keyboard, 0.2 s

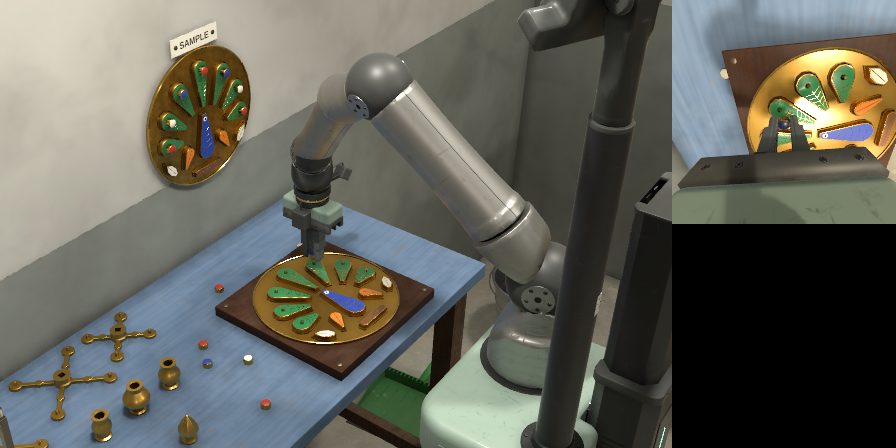R -43 1053 1489, 0 100 0, 80 0 -61, 16. Camera 1124, 0 55 83, 100 0 0

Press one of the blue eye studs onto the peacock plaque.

> d1 f7 w10 x16
